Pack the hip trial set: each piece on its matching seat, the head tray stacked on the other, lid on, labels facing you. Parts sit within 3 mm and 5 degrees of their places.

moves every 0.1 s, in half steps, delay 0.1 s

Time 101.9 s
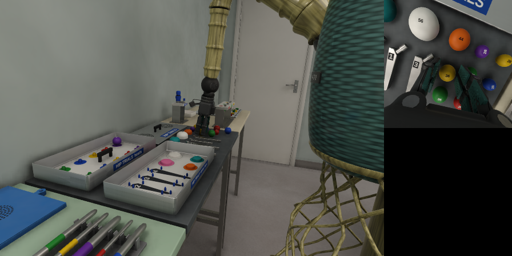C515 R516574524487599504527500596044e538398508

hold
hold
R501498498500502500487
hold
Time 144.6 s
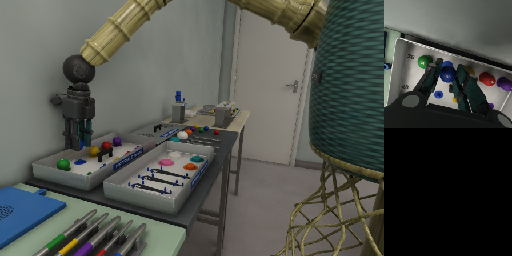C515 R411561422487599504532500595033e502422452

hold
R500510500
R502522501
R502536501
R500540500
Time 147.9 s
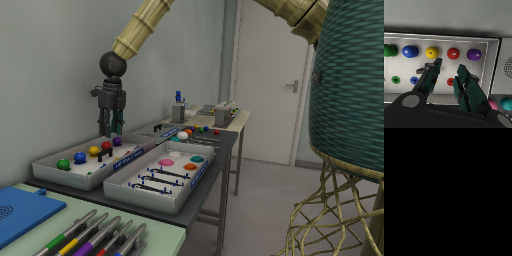C515 R433556450489599505559502581037e514404466

R566500588499532497500e529472541
R565500585499532497500
R564498582497532496500
R565498581496532498500
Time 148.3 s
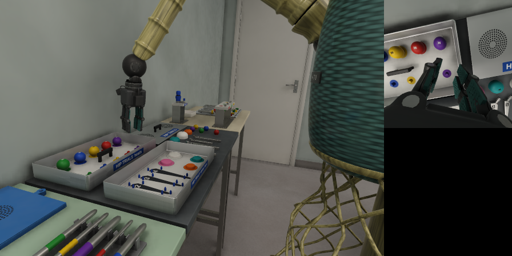C515 R446556466492600505575503566037e518400472

R566500583497534496500
R566500583497534496500
R564500584499532497500
R564500584499532497500e532486549
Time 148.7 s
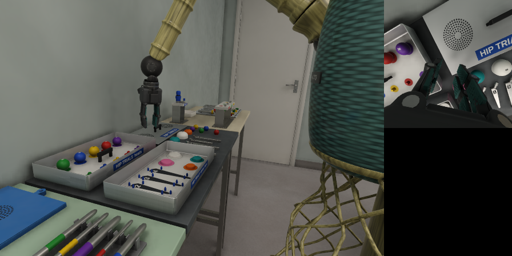C515 R461556487495600504590503543037e527394484

R566500583497532496500
R565498585496532498500
R566500583496532498500
R564498582499532497500
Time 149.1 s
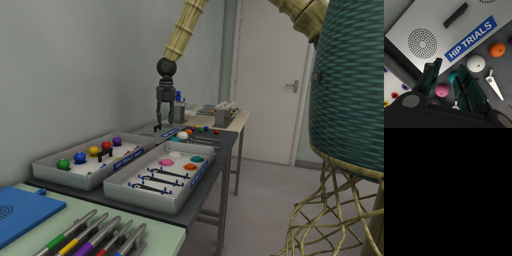C515 R475556505497600503598503520037e535392496

R564498582499534497500
R564500584499534497500
R565502585497532496500e544500557
R564502582497528496500e545502558
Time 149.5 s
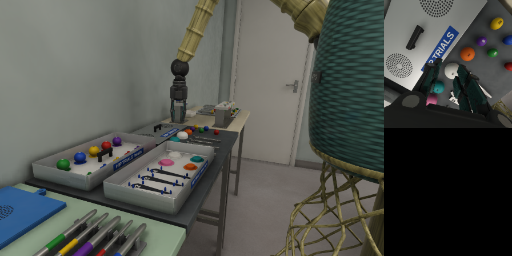C515 R488556521498600502600502498037e541391504

R559508575499522497500e540506551
R551514565500516500500e530510544
R539520548500510500500
R526522533
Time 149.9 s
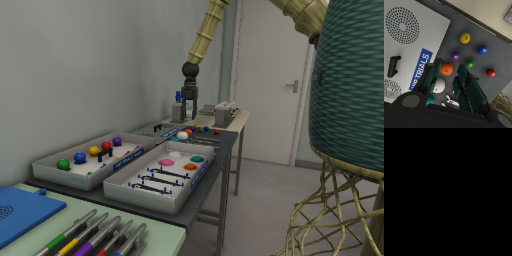C515 R500558537500600500598500481037e550393516

R512520517
R504512506
hold
R501500498
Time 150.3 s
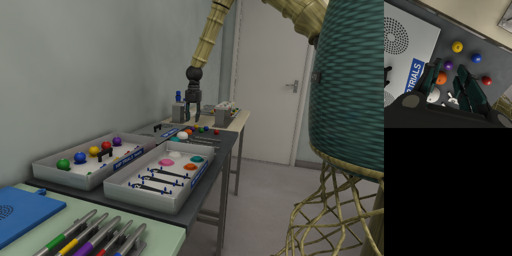C515 R504562542500600500598500480037e551396520

R499500497
hold
hold
hold
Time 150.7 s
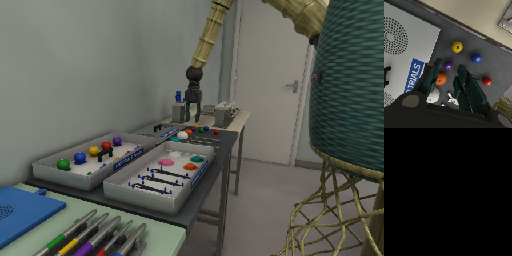C515 R504562542500600500598500480037e551396519

hold
hold
R501500498
hold
R501498498
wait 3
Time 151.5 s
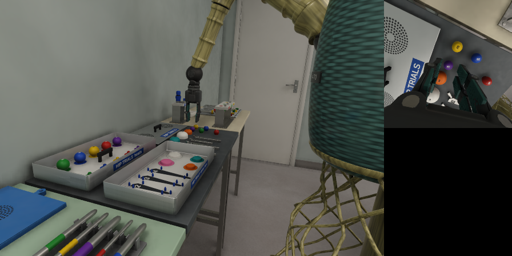C515 R504562542500600500598500480037e550396519

R501510498
R502524496
R501540498
R500548500
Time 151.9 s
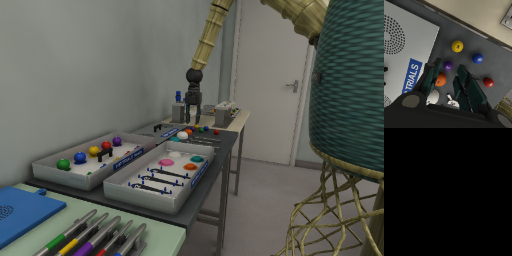C515 R504567542500600500598500480037e548399520

R500544500
R501532498
R501518498
R501510498
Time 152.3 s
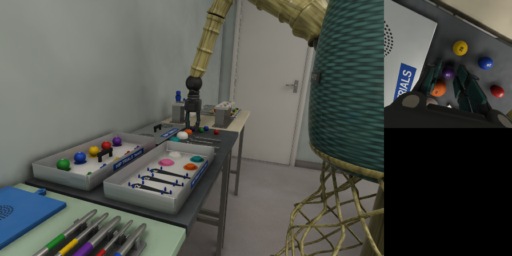C515 R504574542500600500598500480037e544404521

hold
hold
R500500500500500500486
hold
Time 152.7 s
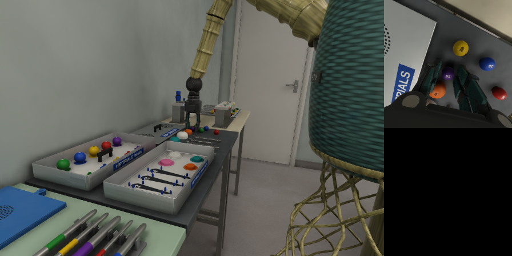C515 R504575542500600500598500480034e544406522

R501498498
R499498497
hold
hold
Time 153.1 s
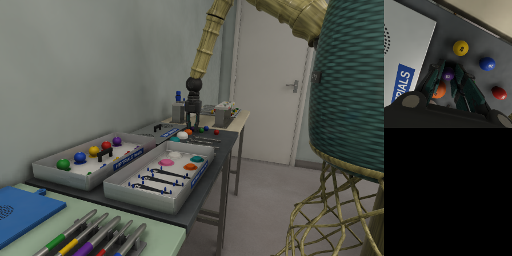C515 R504575542500600500598500480025e544406522

hold
R500486500
R500470500
R501446498e527460491
R497426492e535446484
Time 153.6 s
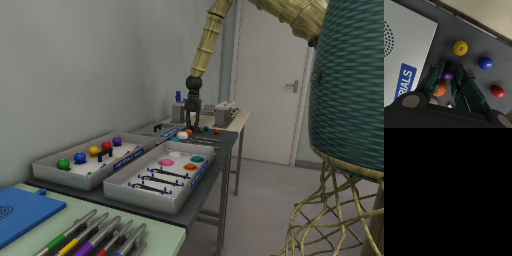C515 R504573542500600500598500480025e545403521

R482422469e522444464
R465434443e499452446
R451458423e475468437
R444480415e460484436
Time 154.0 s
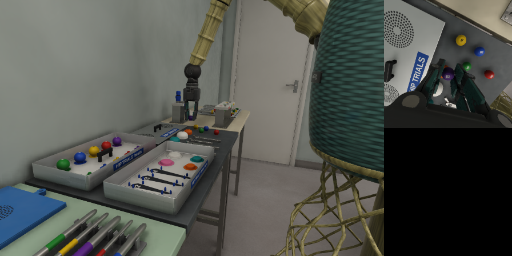C515 R499556534500600500598500480025e547390510

R444494410e453496437
R442498409e453500437
R440500409e453504437
R439500406e455506436
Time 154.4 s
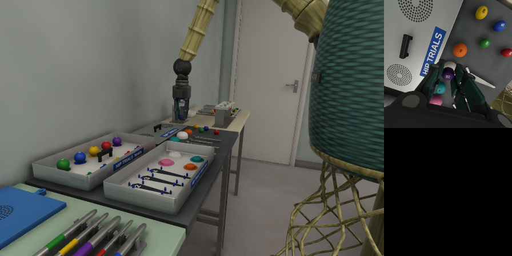C515 R487555515500600500598500480025e537390496

R441498407500500500500e460506436
R442500409
R442500409
R442498409
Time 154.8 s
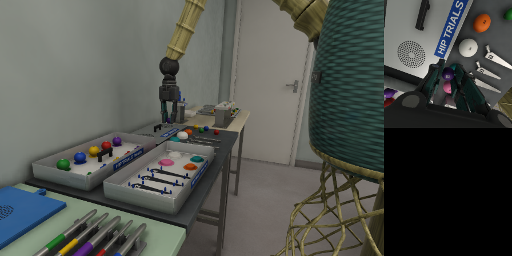C515 R473555495500600500598500480025e528391481

R442498409
R442500409e471514441
R445502413e471518446
R448506419e473520447
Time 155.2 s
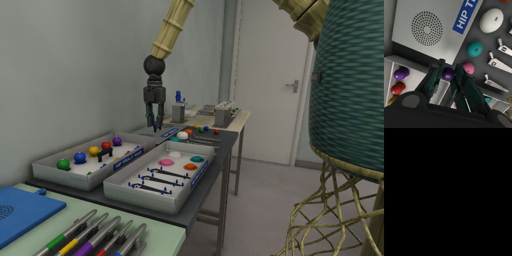C515 R461555475500600500598500480025e521394467

R454512431e474522454
R462516441
R476520462
R485522477
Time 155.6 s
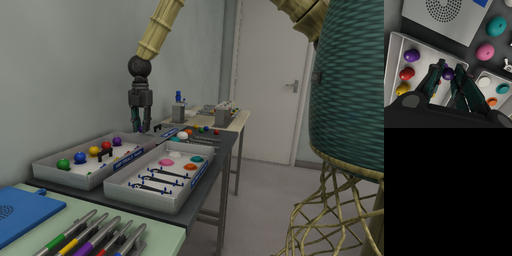C515 R452558461500600500598500480025e516399458

R494516490
R497510496
R501504498
hold
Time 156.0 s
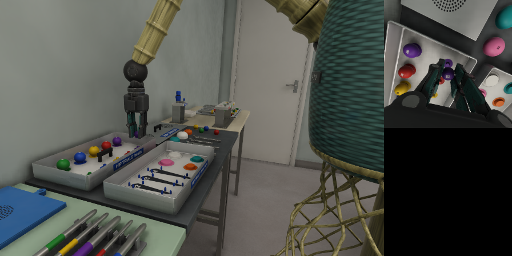C515 R450561459500600500598500480025e514402457

hold
hold
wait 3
R499500502
hold
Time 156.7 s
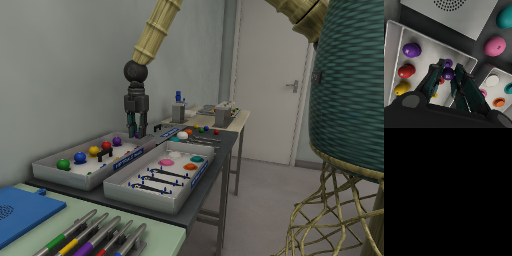C515 R450561459500600500598500480025e514401457

hold
hold
R500510500
R499522502
R498536504
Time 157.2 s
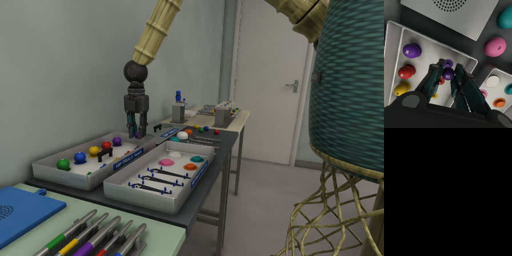C515 R450563459500600500598500480025e513403457

R499542502
R503538499
R501526498
R500516500
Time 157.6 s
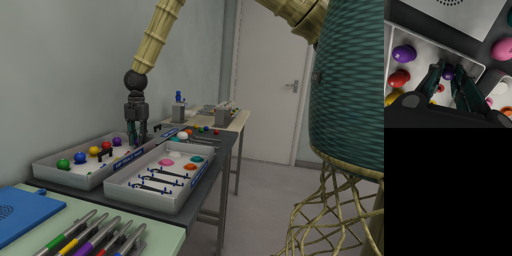C515 R450570460500600500598500480025e510408458

R500510500
R500506500
R500502500
hold
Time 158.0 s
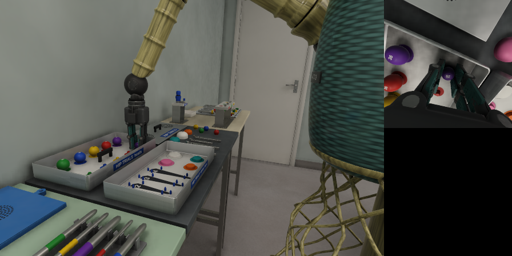C515 R450573460500600500598500480025e509410457

hold
hold
R500500500500500500508
hold
hold
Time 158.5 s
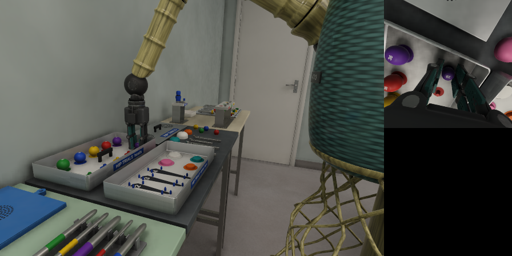C515 R450573460500600500598500480033e509410458

hold
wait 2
R500486500
R500470500
R502446501e522462504
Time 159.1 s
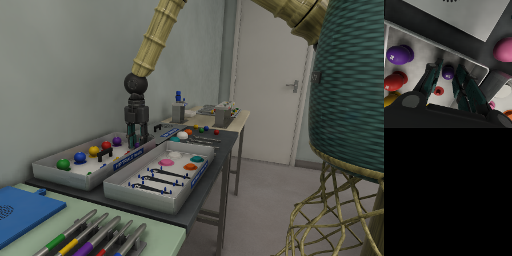C515 R450570460500600500598500480033e510408457

R506430505500498500507e533450509
R524436527500490500500e540446528
R546454551500480500500e542454551
R555474565500470500500e538466568
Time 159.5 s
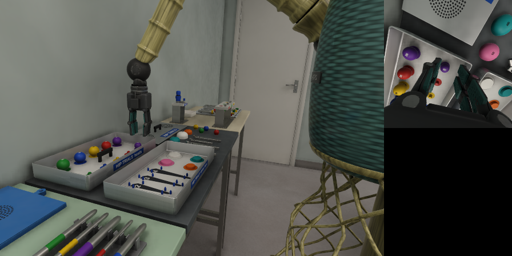C515 R455558466500600500599501487040e518397463

R556488567499464497500
R554496562499462497500
R553498561500464500500
R554500562500464500500
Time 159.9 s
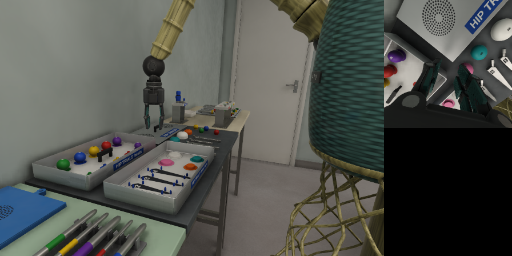C515 R465556478500600500599500511040e524394475

R554500562500464500500
R554500562500464500500
R554500562501464498500e541494567
R552498558501462498500e541496567
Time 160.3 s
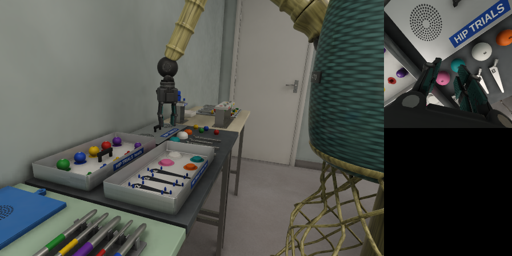C515 R479556493500600500591500540040e534391493

R551498560500462500500e545496564
R553500561500464500500e545498562
R553500561500464500500e550500562
R553498561500464500500e553500561
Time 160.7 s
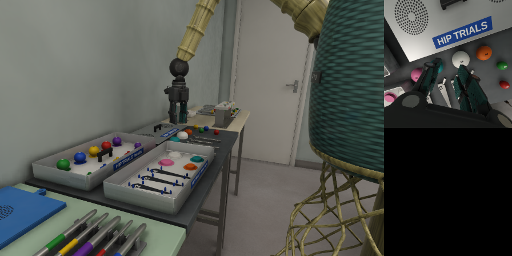C515 R490556506500600499577500564040e544391507

R553500559501464498500e554502562
R553498561503464499500e557502561
R553500559502464501500e560504560
R555500560500462500500e564508560
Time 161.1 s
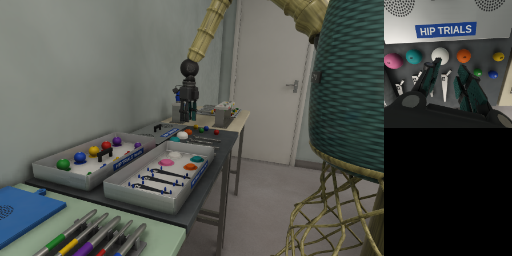C515 R500556518500600500559500580040e554391518

R554504562500464500500e565512558
R551508560500468500500e561514554
R549514555501474498500e551516547
R539518543501484498500
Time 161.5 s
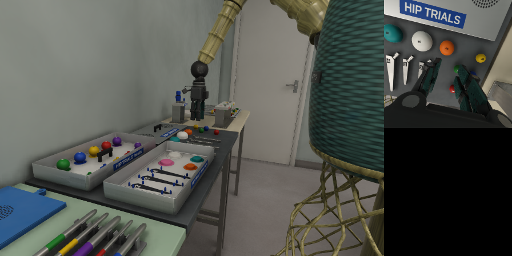C515 R513558532500600500535500594040e571395533

R525522530
R513520515
R505514504
hold
